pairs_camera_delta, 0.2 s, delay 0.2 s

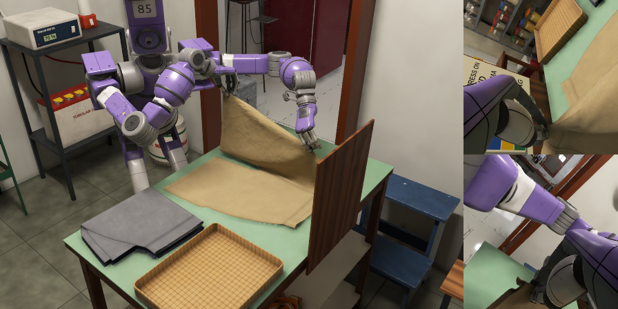R -8 -229 1642, 29 78 55, 73 -56 40, 0, tips 15 35 125, 21 50 125, 8 51 127, -13 47 121. L 266 -25 1482, 40 85 34, 39 -50 77, 0, tips 15 -46 123, 19 -60 125, 4 -42 123, -12 -48 122. Base. Camera 1766, -2 -84 -54

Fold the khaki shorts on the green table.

R: position x=+0 y=+0 z=+0 grip=-1 thumb thumb_x=+5 thumb_y=+38 thumb_z=-18 index index_x=-2 index_y=-23 index_z=-11 middle middle_x=-3 middle_y=-14 middle_z=-8 ring ring_x=+0 ring_y=+0 ring_z=+1 | L: position x=+0 y=+0 z=+0 thumb thumb_x=+4 thumb_y=-31 thumb_z=-18 index index_x=+1 index_y=+20 index_z=-8 middle middle_x=+1 middle_y=+6 middle_z=-4 ring ring_x=+0 ring_y=+0 ring_z=+0 | base forward=+0 left=+0 turn_left=+0.0
